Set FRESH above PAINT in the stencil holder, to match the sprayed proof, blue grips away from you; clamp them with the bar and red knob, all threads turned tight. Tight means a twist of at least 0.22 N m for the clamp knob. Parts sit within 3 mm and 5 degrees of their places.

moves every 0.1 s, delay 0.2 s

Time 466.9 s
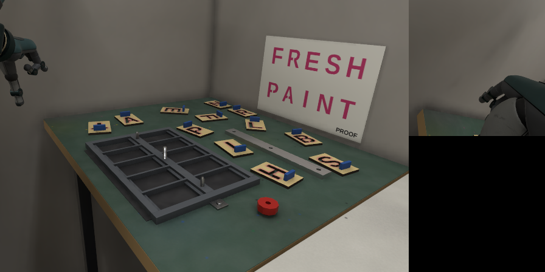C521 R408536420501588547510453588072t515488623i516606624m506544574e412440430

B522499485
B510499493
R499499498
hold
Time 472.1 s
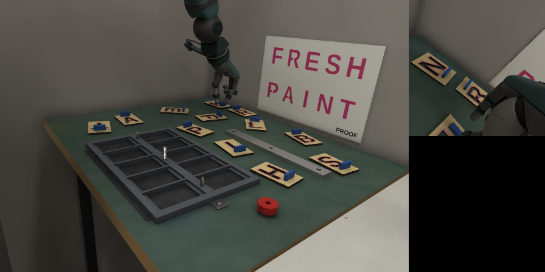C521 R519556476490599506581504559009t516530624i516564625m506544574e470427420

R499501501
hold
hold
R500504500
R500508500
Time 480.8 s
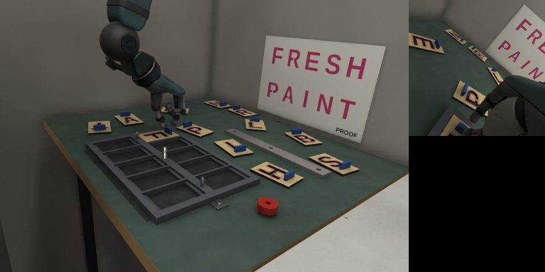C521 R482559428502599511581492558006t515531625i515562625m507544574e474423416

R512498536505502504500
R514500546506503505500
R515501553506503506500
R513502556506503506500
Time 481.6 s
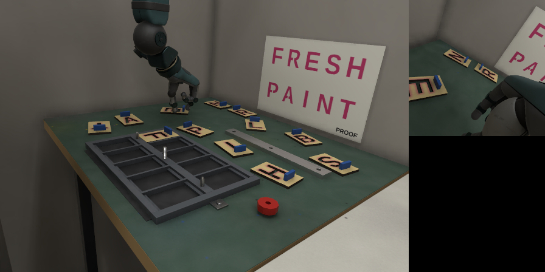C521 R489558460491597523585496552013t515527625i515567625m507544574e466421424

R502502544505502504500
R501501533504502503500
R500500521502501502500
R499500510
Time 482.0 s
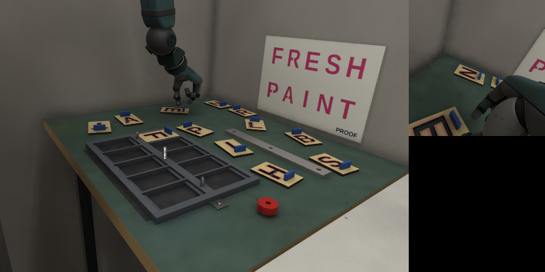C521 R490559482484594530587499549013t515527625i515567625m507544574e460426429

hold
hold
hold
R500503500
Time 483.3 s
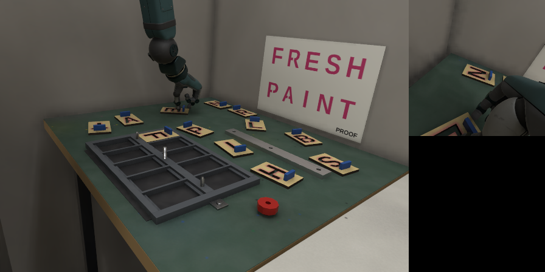C521 R489565488482593532587500549013t515527625i515567625m507544574e458434430

hold
Rt500506500i500495500
Rt500506500i500495500
Rt500506500i500495500
Rt500506499i500495500
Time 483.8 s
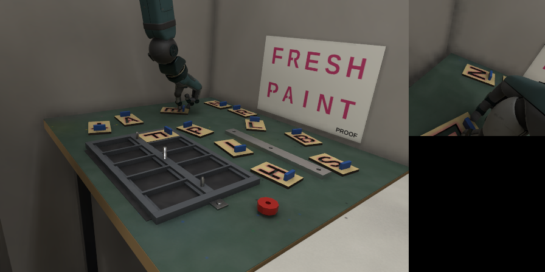C521 R489565488482593532587500549005t515533625i515563625m507544574e458434430

Rt500502499i500499499
Rt501504498i501495498
Rt501507497i501492497m500500497
Rt501509497i501491497
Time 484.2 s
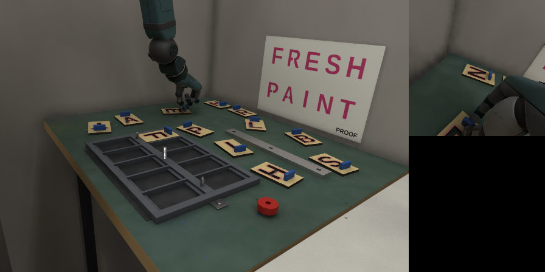C521 R489565488482593532587500549000t515538624i516559626m507544574e458434430

R500500501498498499500m500500497
R499500502495493497500m500500497
R498499503492489495500m500500497
R498499503491487494500m500500497
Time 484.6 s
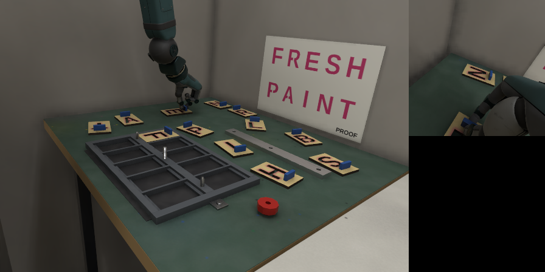C521 R489565488482593531587500550000t515539624i516557625m507544571e458434430

R498499504491486494500m500500497
R497500504491485493500
R496500504492485493500m500500497
R496500503492485493500
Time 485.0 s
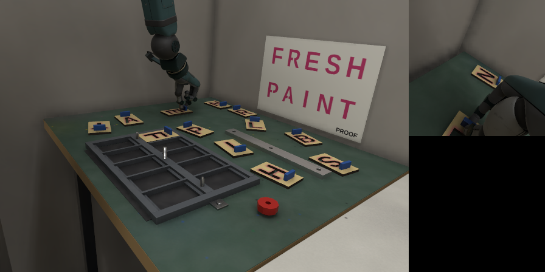C521 R489565488486598517577500564000t515540624i516557625m507544567e458433431

R497500504493485492500m500500497
R497500503493485492500
R496501503494485492500
R496501503494485492500
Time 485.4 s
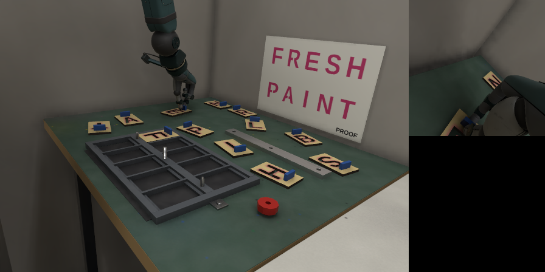C521 R488565489495600504561500579000t515539624i516557625m507544564e456432432

R496501503495485491500
R496501502495485491500
R496501502496487492500
R497501502497489493500
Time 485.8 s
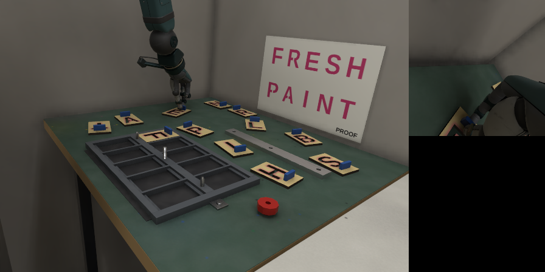C521 R487565490508600496543500590000t515539624i516557625m507544563e454432433

R498499501498493495500
R499495500
R499488500
R500481500
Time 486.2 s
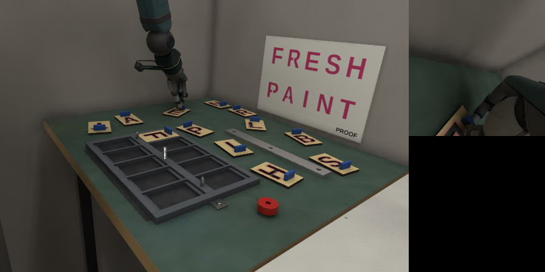C521 R486565491518598494528500596000t515539624i516557625m507544563e453432434

R500481501
R500490500500500500500
hold
hold
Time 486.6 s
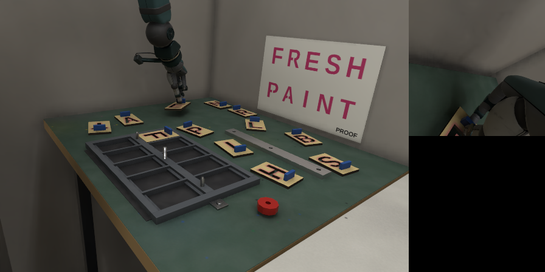C521 R486559491519598495528500596000t515539624i516557625m507544563e453426434

hold
R503498495500501500500
R506497488500503500500
R511496477501505500500
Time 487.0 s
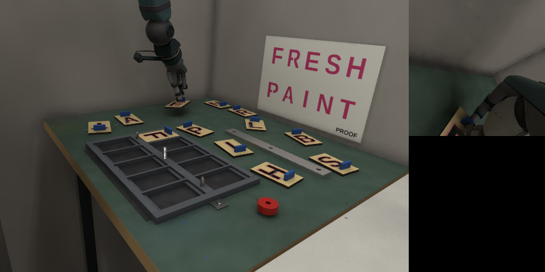C521 R486558491519598494528500596000t515539624i516557625m507544563e453425434

R515495467501507500500
R518494457501508499500
R519493452501509499500
R518494448501510499500
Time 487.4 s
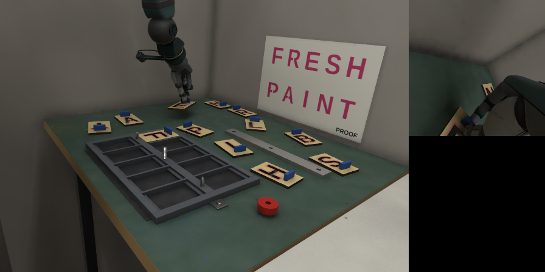C521 R491556480518598494535499594000t515539624i516557625m507544563e457422431

R516495447501511500500
R513497445501511500500
R512498445501511499500
R509500444501511499500
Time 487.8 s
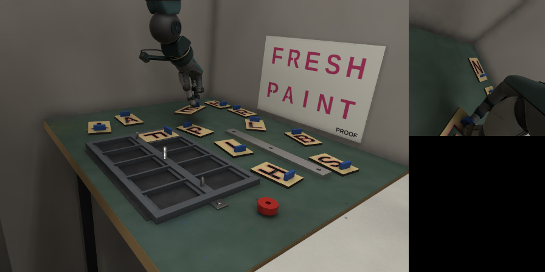C521 R498554460518598494548497588000t515539624i516557625m507544563e466417424

R506501443501511499500
R503502444501511499500
R501502444501511499500
R497502444501512499500
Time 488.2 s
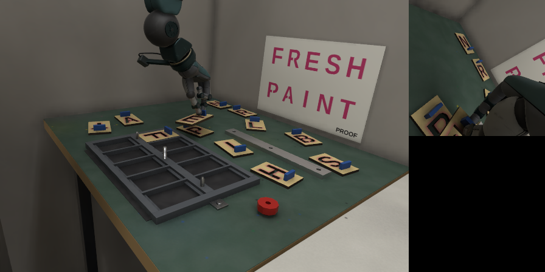C521 R502554437518598493561494579000t515539624i516557625m507544563e474415415

R494503445501512499500
R493507450500511499500
R493509458500509499500
R494508469500507499500
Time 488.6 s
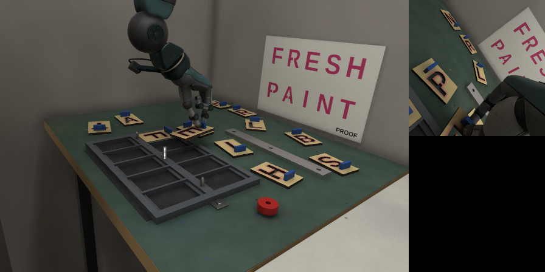C521 R501555415518598492573492567000t515539624i516557625m507544563e482417404

R495506480500505499500
R497503490
R499501496
R501500499
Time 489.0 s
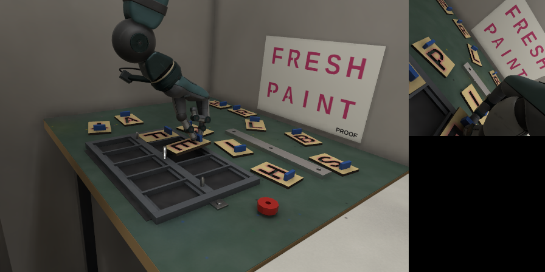C521 R499558404518598491579491561000t515539624i516557625m507544563e487422397

hold
hold
R501502500
R501504499499499499500
R500505499
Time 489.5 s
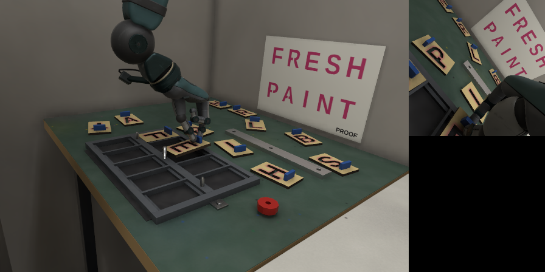C521 R499558403519598491579491561000t515539624i516557625m507544563e487423396

R499505499
R499504500
R499503500
R500504500
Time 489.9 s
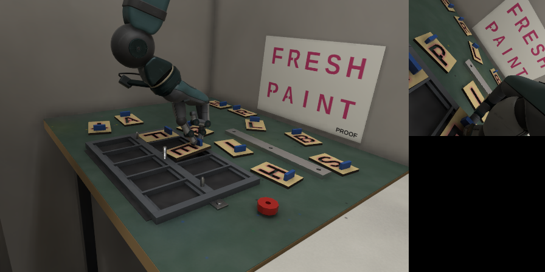C521 R499560403519598490578491561000t515539624i516557625m507544563e487425396

R500506501
R500505501
R500503501
R500502500
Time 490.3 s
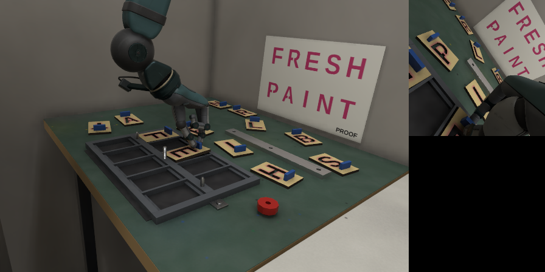C521 R499562403520598490578490561000t515540624i516557625m507544563e487427396

R501502499
R501502499
Rt502505498i501494498m500501500
Rt500502500i500498500m500501500
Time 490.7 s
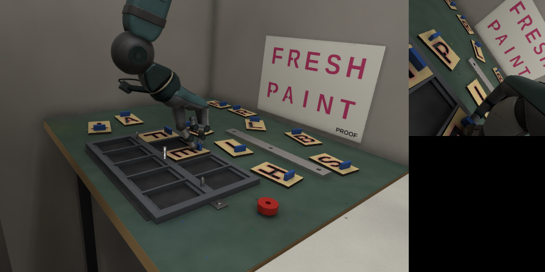C521 R499563403520598490578490561000t515540623i516557625m507544563e487427396

Rt500499500i500501500m500499500
Rt500497500i500502500m500499500
R501502500
hold
hold
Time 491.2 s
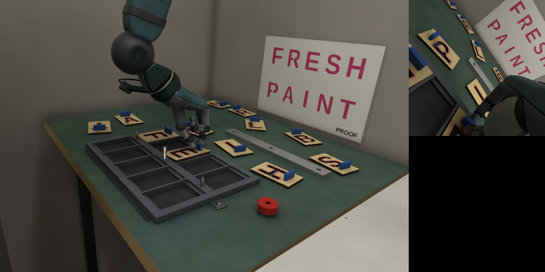C521 R499563403519598490578491561000t515539623i516559625m507544563e487427396

Rt500497501i500499500
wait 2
R500500500t499496502
R500499500t500494502i500497501m499500512
R500499500t500495501
Ri500495500
R500500500t500501500
Rt501506499i501494498m500500499
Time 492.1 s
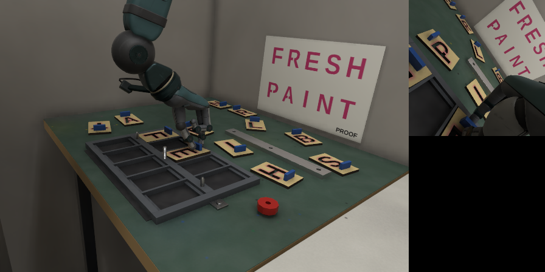C521 R500562403519598490578491561000t515535624i516558626m506543572e487427396

Rt501509498i502491497m500500497
Rt501510497i502489496
R499500500m500500497
R498500501i502489496m500500497
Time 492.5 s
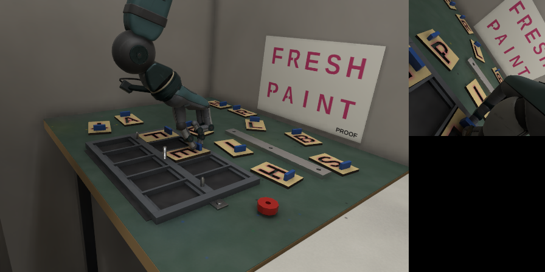C521 R500562403519598490578491561000t515538624i516555626m506544572e487427396

R498502501m500500497
R498503500m500500497
Ri501489496m500500497
Rt501506498i501491497
R499502500t500502500i500497499m500500501
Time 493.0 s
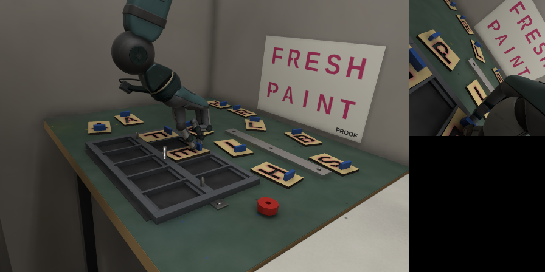C521 R499563403520598490578490561000t515539623i517556626m506544568e487427396

Rt500499500i500501500m500500502
Rt500496500i500503500
Rt500494500i500503499
hold
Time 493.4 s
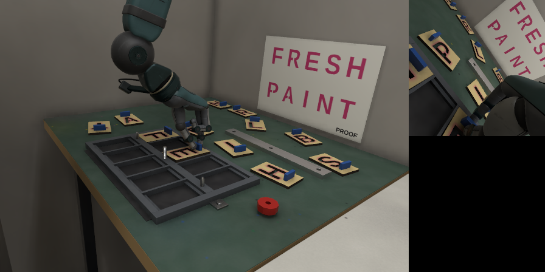C521 R499563403519598490578490561000t515539623i516558626m506544568e487427396

Rt500498501i500501500
hold
Rt501501500
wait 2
R500497500
R500493500
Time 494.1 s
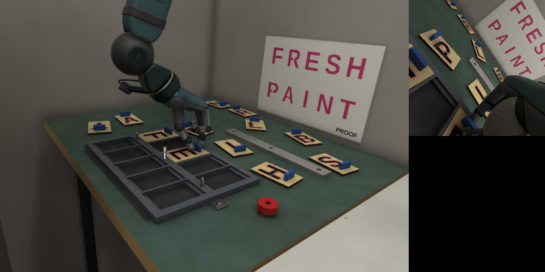C521 R499563403519598490578491561001t515536623i516560626m506544569e487428396

R500490500t500499501i500502500m500500502
R499489501t500493501i499506500m500499503
R500491503502501501500t500487501i499511500m500499504
R501494507504503501500m500500502
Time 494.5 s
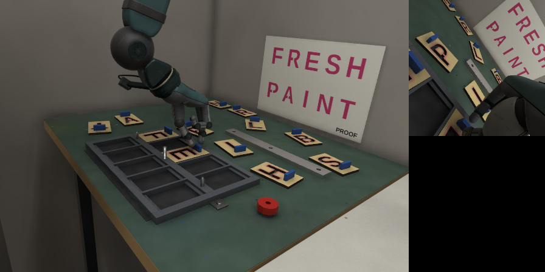C521 R499560403519598490578491561003t515535624i516561626m506544570e487425396

R501495512507505502500m500500502
R502494517510507503500t500497500
R502496522513509504500
R501499525515510505500m500500501
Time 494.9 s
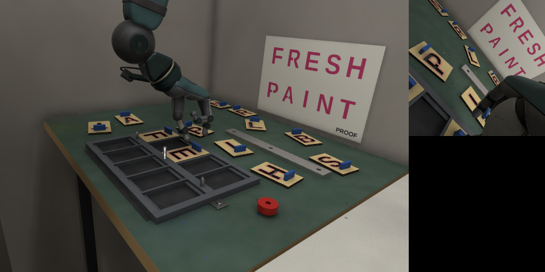C521 R499557407517599496582488556019t515523624i515571626m506543573e486422398

R501501526515511505500
R501501527515510505500
R500502526515510506500
R500502527515510506500
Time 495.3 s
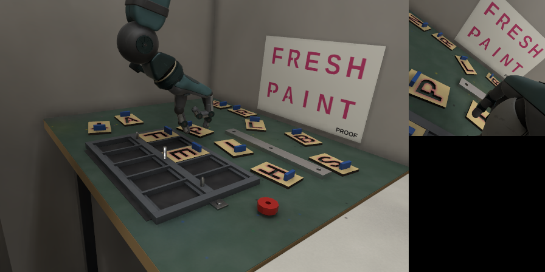C521 R499557418510598514590485541020t515522624i515572626m506543574e484423403

R499502526515510507500
R499501526515510507500
R499501526515510507500
R499502526515510507500
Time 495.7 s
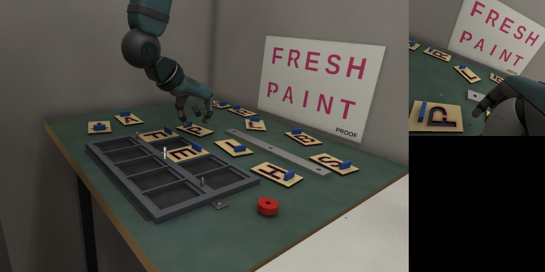C521 R498558429503594533596488524020t515522624i515572626m506543574e481425408

R498502523514509506500
R498501520512507506500
R499500515508505504500
R499501509505503503500
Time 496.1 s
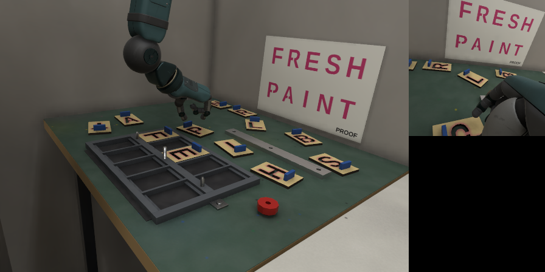C521 R497558440500586551599495510020t515522624i515572626m506543574e477428413

R499501504
R500500502
hold
hold
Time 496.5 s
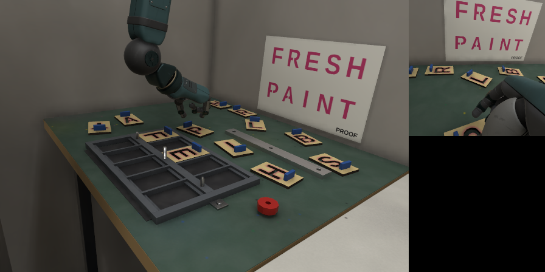C521 R497558444498582557600498506020t515522624i515572626m506543574e476429415

R499502502501500500500
R497504504501500501500
R495506508501499501500
R494507510502499501500
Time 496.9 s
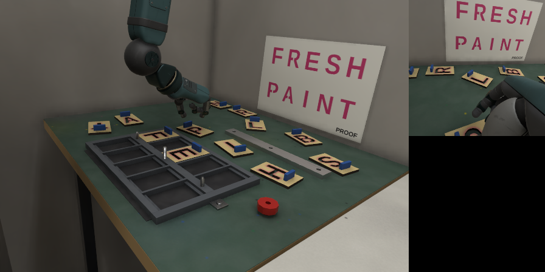C521 R497558444498582557600498506020t515522624i515572626m506543574e475430415

R495510508
R497512505501500501500
R499511503
R500508501
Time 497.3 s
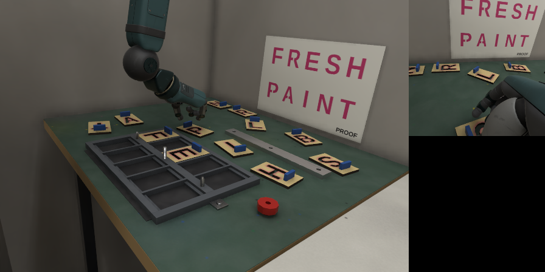C521 R494562448496581559600500507020t515522624i515572626m506543574e473433417

R499505500
hold
R500500500
Rt500505500i500493500
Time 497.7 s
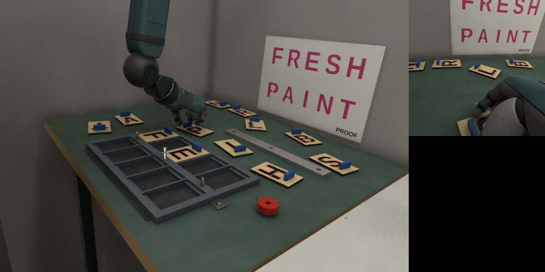C521 R494565448496581559600500507020t515522624i515572626m506543574e473436417

hold
Rt500505500i500493500
Rt500505500i500493500
Rt500504500i500493500
Rt500504500i501493500
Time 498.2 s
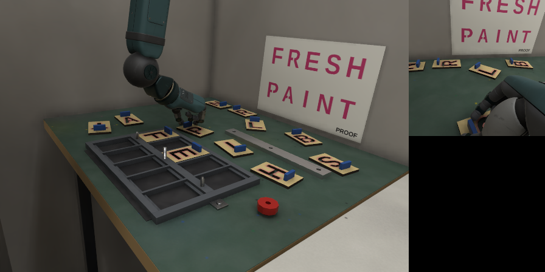C521 R494565448496581559600500507012t515527624i516565626m506543574e473436417

Rt500504500i501492500
Rt500505500
Rt500503499i501495498
Rt500506498i501493497m500500498
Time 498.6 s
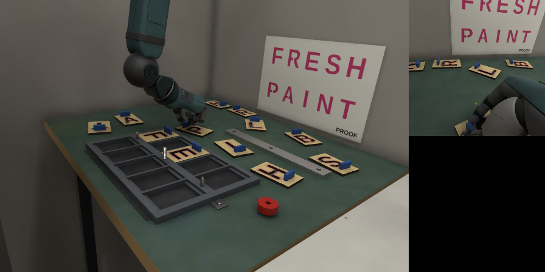C521 R494565448496581559600500507004t516531625i516557627m506543574e473436417

Rt500509497i501491496m500500497
Rt501509497i501493497m500500497
R500500500499499500500t501510497i501492497m500500497
R500500500495496500500m500500497
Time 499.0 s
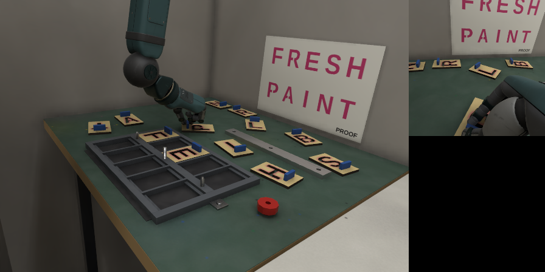C521 R494565448496581559600500507000t515534624i517552625m506543573e473436417

R501499500490493499500m500500497
R501498501488490499500t501508498m500500497
R501499500487489498500
R501499500487488498500m500500497
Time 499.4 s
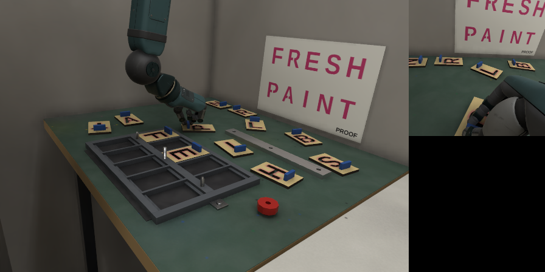C521 R494565448494585553599500512000t515535624i516553625m506543569e473434417

R501499500487488498500
R501499501488487497500m500500497
R500500500489487497500
R500501500489487496500
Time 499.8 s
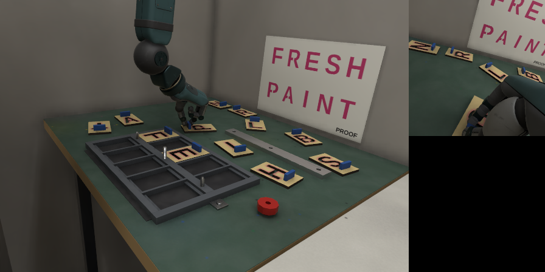C521 R495565447490593535596500528000t515535624i517553625m506544565e473429417

R500500500490487496500t501509497m500501499
R500501500492489497500
R500500500494492497500
R500497500
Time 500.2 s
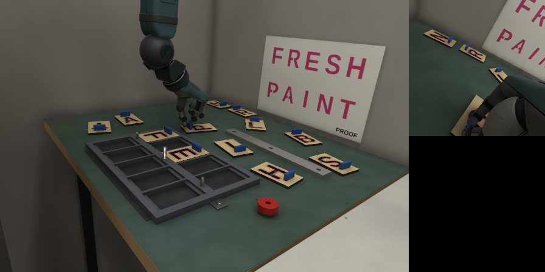C521 R495565447491598519589500545000t516535624i517552625m506544564e473426418

R500492500499498500500
R500484500
R500479500500500500500
R499485500
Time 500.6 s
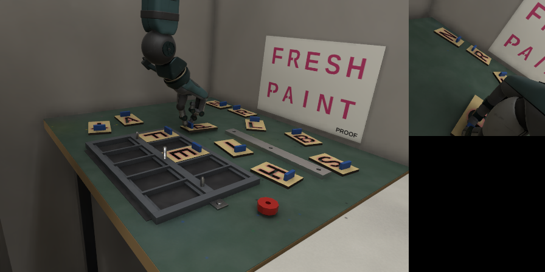C521 R495564446492599513586500552000t516535624i516553625m506545563e473424418

hold
hold
hold
R498497498497496500500
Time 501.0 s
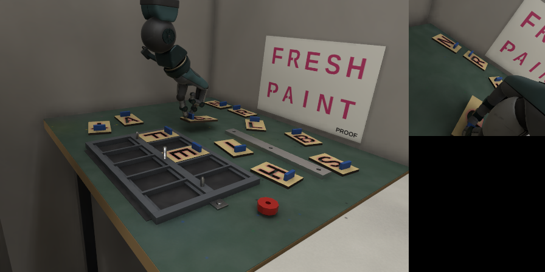C521 R495558446492599513586500552000t516536624i516553625m506545563e472419418

R495494495493492499500
R491489492488485499500
R487485488483479499500
R484482485480473500500
